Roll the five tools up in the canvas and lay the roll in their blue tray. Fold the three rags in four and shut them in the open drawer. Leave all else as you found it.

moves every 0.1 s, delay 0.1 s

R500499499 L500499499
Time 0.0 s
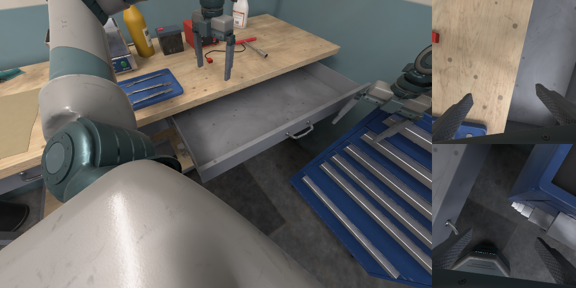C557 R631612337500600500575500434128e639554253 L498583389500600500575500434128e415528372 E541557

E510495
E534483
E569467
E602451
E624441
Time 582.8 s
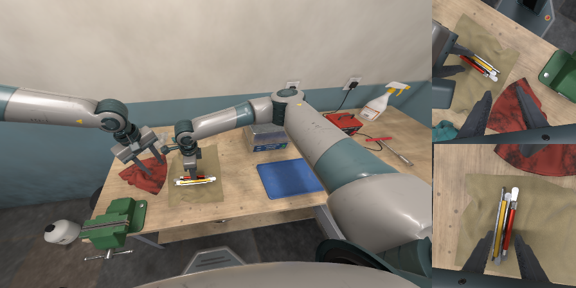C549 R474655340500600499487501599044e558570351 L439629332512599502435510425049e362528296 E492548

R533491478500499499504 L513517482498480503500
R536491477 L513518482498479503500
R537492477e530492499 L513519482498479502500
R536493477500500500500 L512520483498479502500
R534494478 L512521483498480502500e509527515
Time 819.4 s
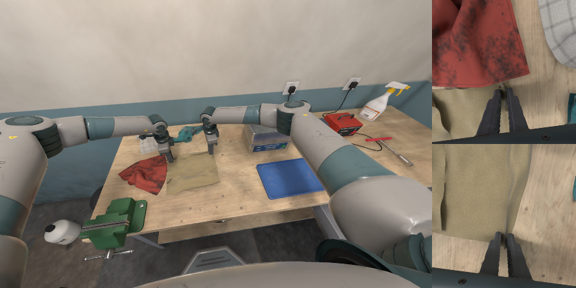C549 R492672386500600501475499597009e566579349 L437672372500600501476499597008e381570317 E492548

R502503495499500500495 L500503495499500500495
hold
L500503496
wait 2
L500503497500500500490
hold
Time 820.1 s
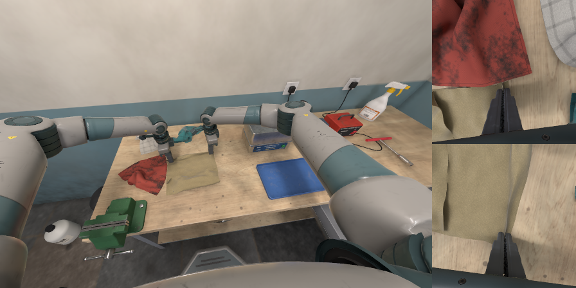C549 R493672385499600500475500597003e566579349 L437672371500600500476499597002e381570316 E492548

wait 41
L500504497
hold
L500503497
hold
hold
hold
hold
hold
hold
hold
hold
hold
hold
hold
hold
R502497496501500500500 L500497496500499500500
R502490494 L501490494500498500500
R503482493502499500500 L501482492501497500500
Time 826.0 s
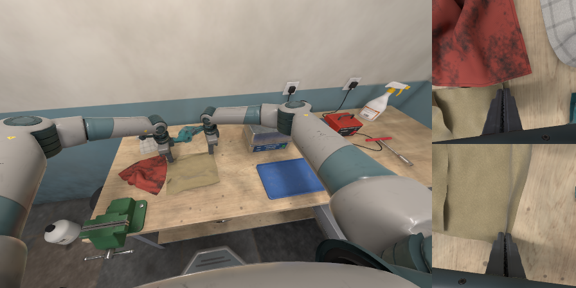C549 R493672385499600500475500597003e567579349 L437672371500600501476499597002e381570316 E492548

R503475493502498500500 L502474492502497501500
R503472492503498500500 L503471491502498501500
R503472491 L504470491502498501500
R503474490503499500500 L503473490502498501500
R503476490502499501500 L503475489503499501500
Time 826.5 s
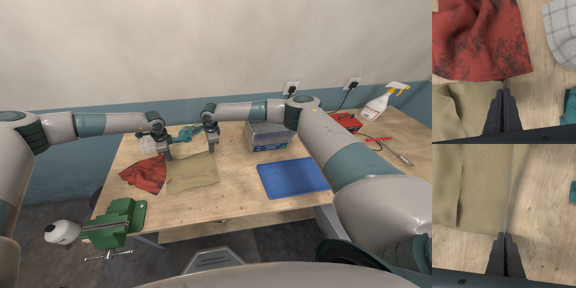C549 R494663382499600504473496596003e571574349 L438663367499600503473497596002e377564314 E492548

R504477488503499501500 L504476487503499501500
R505478486503500501500 L505477485503500501500
R505479484504500501500e512486500 L505477483503500501500
R506479483504500501500 L506479482504500501500
R505481481504500501500 L506480481504500501500
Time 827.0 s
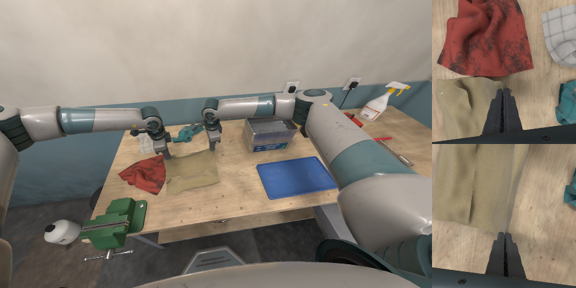C549 R495654378498600508473492596003e577569349 L439654363498600507472492596002e374558312 E492548

R506483480503500501500 L506482480504500501500
R506486480503500501500e507495499 L506485479503500501500e496490497
R506488479503500501500e512495498 L507487478503500501500e497490498
R507489478504500501500 L507488477503500501500
R508489477504500501500 L507489475504500501500
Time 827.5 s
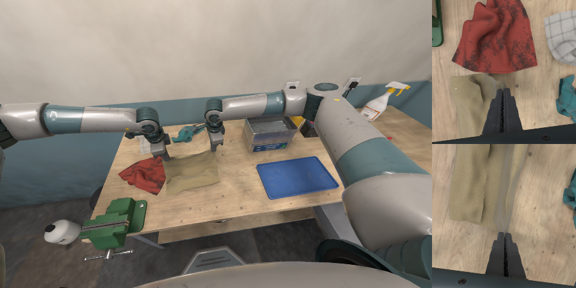C549 R497647370497599514473486595003e582564349 L441646355496599514472486595002e371554310 E492548

R508490476504500501500 L507489475504500501500
R508490476503500501500 L507490474504500502500
R507492475503500501500 L508492475503500501500
R507494475503500501500 L508494474503500501500
R507497475503500501500 L508496475503500501500
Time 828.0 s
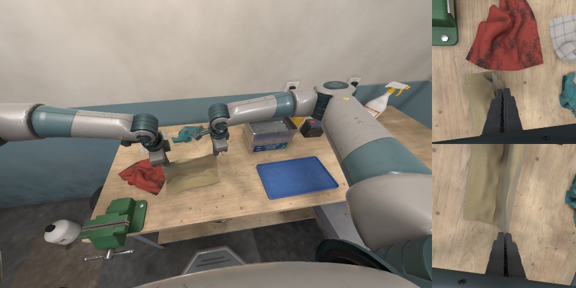C549 R500643361495598519473480594003e587563348 L444642345495598519473480594002e370552309 E492548

R508500476503500501500 L508499474503500501500
R507502476503500501500 L508502474503500501500e507504505
R507504475 L508505474503500501500
R507506475502500501500 L508507474
R507508475502500501500 L507508474502499501500
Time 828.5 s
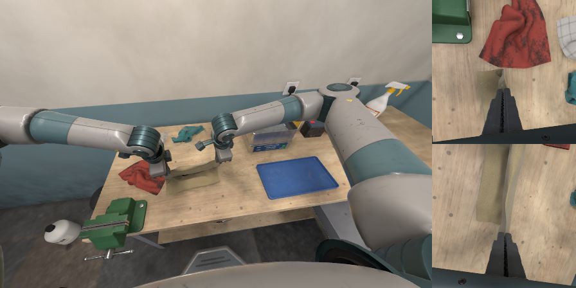C549 R503643352494597523473476593003e590564347 L447642335494597523473476593002e371553310 E492548

R507510476502500501500e502510498 L507510475502499501500
R507511477502500500500e500510499 L507511476503500501500
R507512479503500500500e500511499 L507513477503500501500
R506513480503500501500e500513498 L507514478503500501500
R506517480504500501500 L506517479503500501500
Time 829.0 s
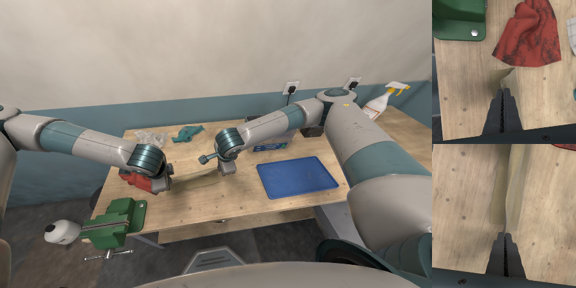C549 R505647341493596527474472592003e590568346 L450646325492596527473472592002e374559313 E492548

R505519481504500501500 L506520480504500501500
R505519483504500501500 L505520482504500501500
R504516486503500501500 L505519485503500501500e512523505
R502510491 L503512491502500501500e507512504
R501505495
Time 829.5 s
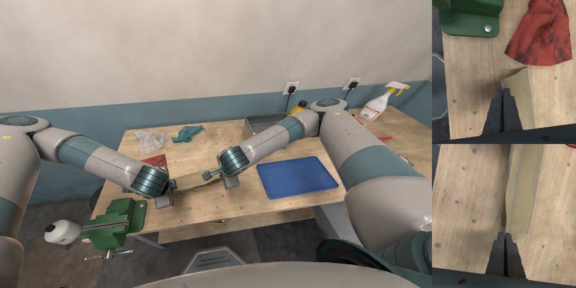C549 R508655334491594532474467591003e590576345 L452654317491595531473467591002e379569315 E492548

hold
hold
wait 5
R500502497 L500502497500500500500
R501505495499500500500 L501505494499500500500
R501509493497500499500 L501509492498500499500
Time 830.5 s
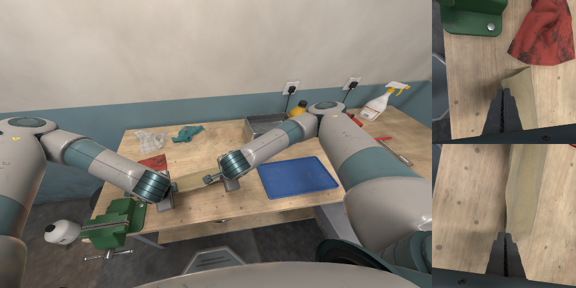C549 R508656333491594532474466591003e590578345 L453656316491594532473467590002e380571316 E492548

R502510493496500499500 L502512492497500499500
R502512493496500499500 L502514493496500499500
R502513493496500499500 L502515493495500499500
R502514494495500498500 L501514495494500498500
R501514496494500498500 L501514496494500498500
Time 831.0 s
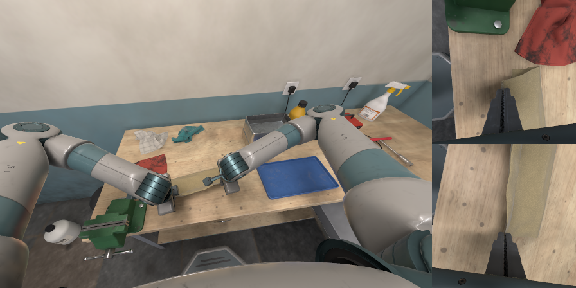C549 R508661331492596528474471592003e590580344 L453661314492596527473471592002e380574315 E492548

R501514497493500498500 L500514498493500497500
R500515498492500498500 L500515498492500497500
R501514499492500498500 L500514499492500497500
R500512499492500498500 L501512499493500497500e495498496
L501507499495500498500
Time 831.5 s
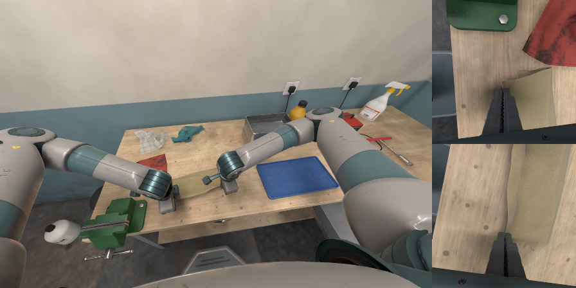C549 R509667330495598518473481595003e590582344 L453667313495598517472482594002e377576312 E492548

hold
hold
hold
hold
R501499498499500500506 L501499497499500500510
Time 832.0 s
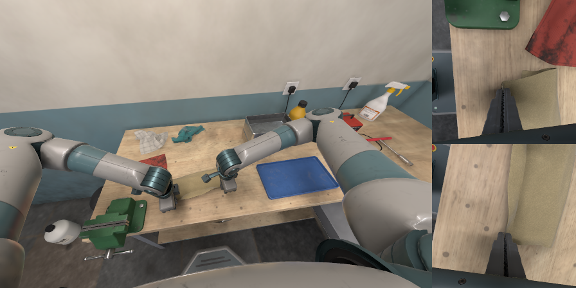C549 R509669330496599513473486595003e590582343 L453669313497599513472487595002e376575312 E492548

R501500496499500499513 L501500496499500500514
R501500495498500499500 L502500495498500500500
R501499494498500499509 L502500494497500500508
R502499494497500499500 L502499493497500499500
R502499493497500499508 L502499493497500499508
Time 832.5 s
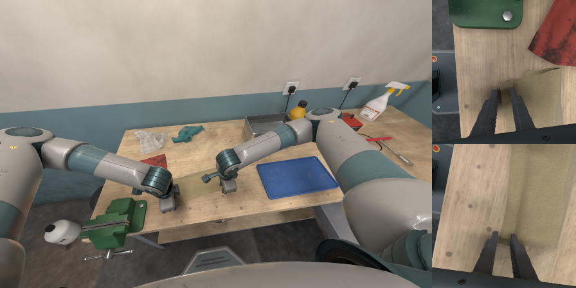C549 R509669329497599511473489596025e590582344 L454669311497599510472489595024e376575312 E492548

R503499492497500499500 L502499492497500499500
R502499492497500499500 L502499492497500499500
R503498491496500499500 L502498492496500499500
R503497491496500499500 L503497491496500499500
R503496490495500499500 L503496490495500499500
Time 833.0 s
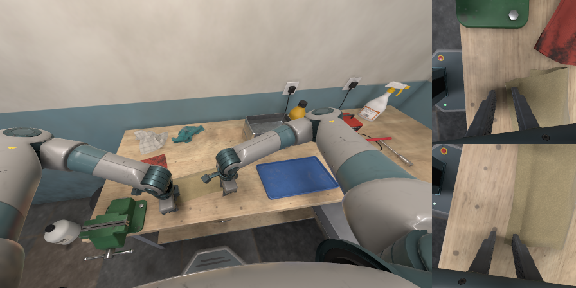C549 R510669326499600506473494596033e590582344 L454669309498600506472494596032e376575312 E492548

R503494490495500499500 L503494490496500499500
R502493491496500499500 L503492491496500499500
R502491493497500499500 L502490493497500499500
R501487495 L501487495
R501483497 L499483497
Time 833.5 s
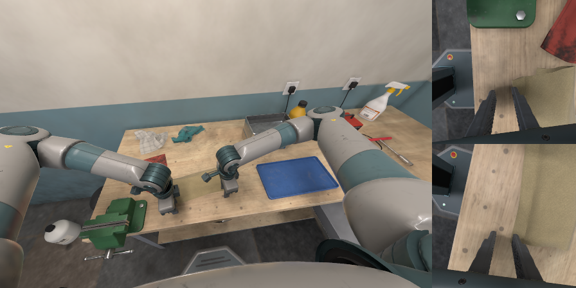C549 R511667323500600501473499596033e590581344 L455667305500600500472500596032e375574312 E492548

R500477499e499483504 L498478499
R500474500e501479505 L497475499
R500475501 L497475499e495478500
R500479500 L497478499
R500486500 L499485499
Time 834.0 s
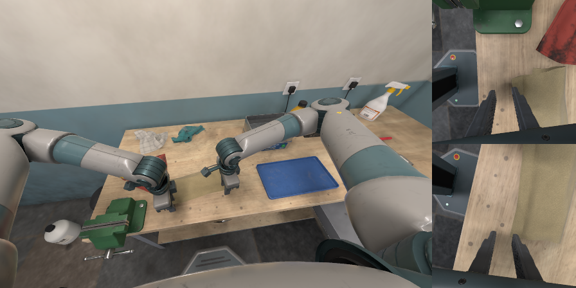C549 R511658323500600500473500596033e590574345 L455658305500600500472500596032e374568311 E492548

hold
hold
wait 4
L500500500
hold
hold
